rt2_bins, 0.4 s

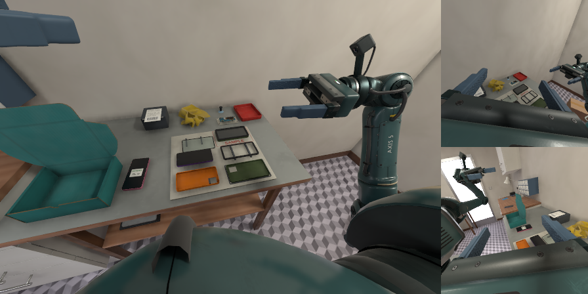R 375 -213 343, 25 97 -7, 97 -25 2, 110. L 354 135 482, 78 -61 -14, -63 -75 -20, 110. Base. Head -13 45. Camera 109 -19 489, 69 -16 -70, -23 -97 0

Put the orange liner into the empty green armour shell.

0 137 170 106 72 143 136 44 128 128 128 128 128 128 0 128 128 128 128 128
